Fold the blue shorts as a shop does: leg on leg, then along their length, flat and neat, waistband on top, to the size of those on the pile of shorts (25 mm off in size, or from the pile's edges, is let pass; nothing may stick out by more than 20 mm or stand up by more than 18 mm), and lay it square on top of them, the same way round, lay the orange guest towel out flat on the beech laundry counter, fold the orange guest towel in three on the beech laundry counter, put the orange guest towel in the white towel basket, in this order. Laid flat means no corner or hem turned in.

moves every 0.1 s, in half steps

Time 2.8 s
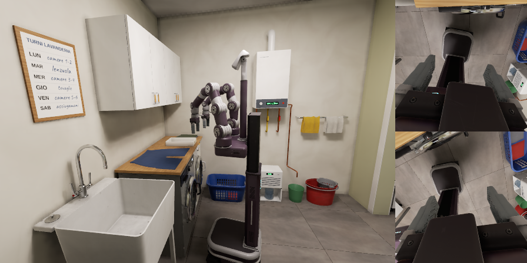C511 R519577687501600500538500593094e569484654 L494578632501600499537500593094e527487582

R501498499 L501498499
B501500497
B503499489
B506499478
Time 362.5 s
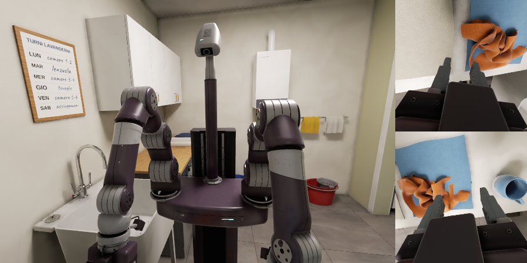C511 R445614328495596473401500517069e455502385 L521628317470595498410472534038e546516358

L464540513508510512497
L465540512508510512500
L465542512508510512496
L469540510506508511500
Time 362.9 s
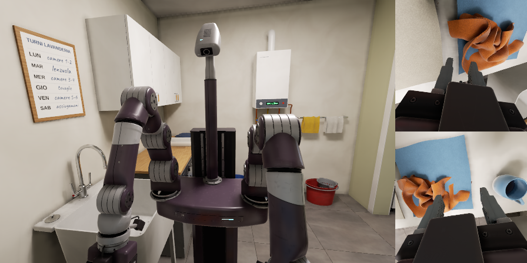C511 R445614328495596473401500517069e455502385 L514636319462592506416463538031e543524351

L472536510506508511497
L476530508508510512500
L482524508506510511500
L492512506503506508500
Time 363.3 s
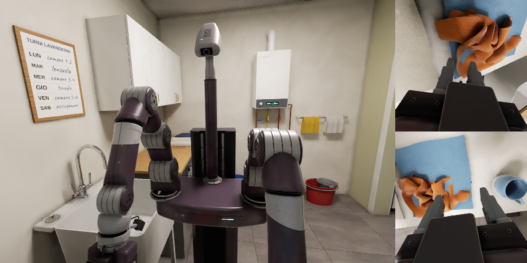C511 R445614328495596473401500517069e455502385 L509643321456589514421454542028e542532346

hold
L500498503
hold
L499500501
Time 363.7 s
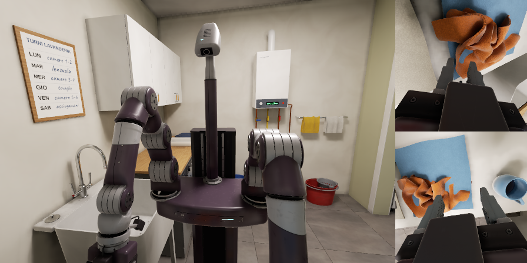C511 R445613328495596473401500517069e455502385 L508644321454588515423453542028e542533346

L499504501
L499510501501500499497
L497514503
L495516503499500499500
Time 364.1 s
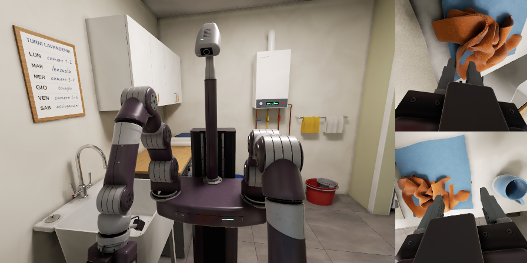C511 R445614328495596473401500517069e455502385 L508646321455588515422453542025e541534345

L495516503
L495516503
L493516505
L492518503
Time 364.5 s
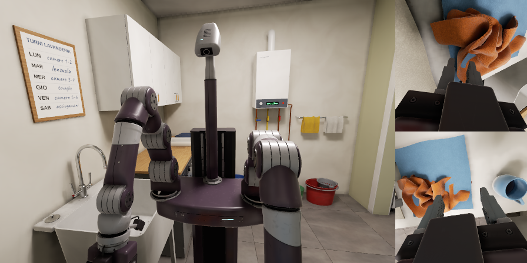C511 R445614328495596473401500517069e455502385 L506650322455588515422453542025e540537344

L490518505
L490518505500500500497
L490516505
L492514506
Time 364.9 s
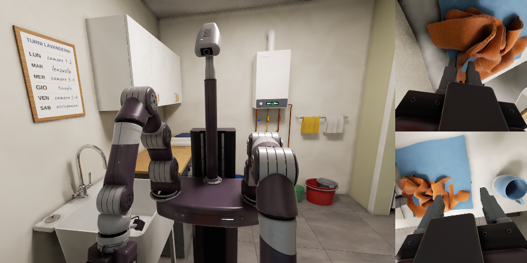C511 R445614328495596473401500517069e455502385 L504654322455588515422453542022e538540343

L495510503
L496506502
L497502503
hold
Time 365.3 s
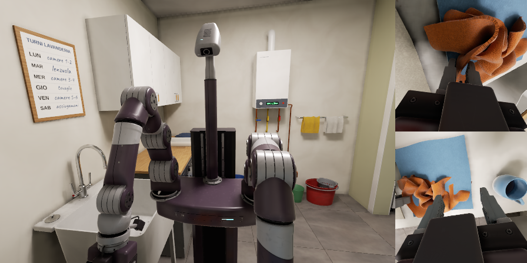C511 R445614328495596473401500517069e455502385 L503655322455588515422454542022e537542343

hold
L501498501500500500493
hold
hold
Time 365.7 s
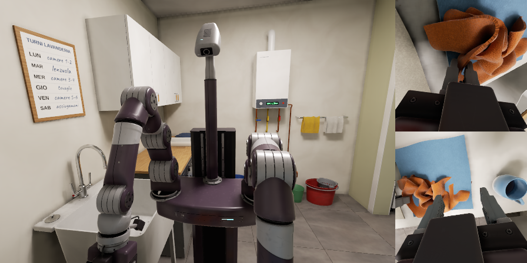C511 R445614328495596473401500517069e455502385 L503655322455588515422453542015e537542343

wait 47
L500500503500500500492
L500500503500500500492
hold
L501498501500500500504
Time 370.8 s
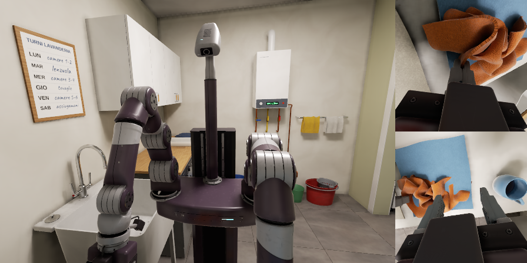C511 R445614328495596473401500517069e455502385 L503656323455588515422453542004e537542343

L501498501500500500495
hold
hold
hold
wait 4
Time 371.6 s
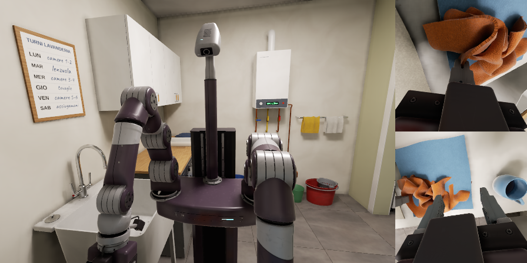C511 R445614328495596473401500517069e455502385 L503656322455588515422453542003e537542342

L500488503497500497500
L499478504494500495500
L497470506493500493500
L497468506493500493500
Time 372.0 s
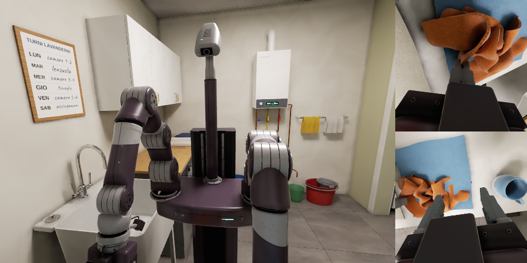C511 R445614328495596473401500517069e455502385 L503651323459590511420458544003e537538345

L497464506494502492500
L497462506494502492500
L496458507494504492500
L495452509492506491500
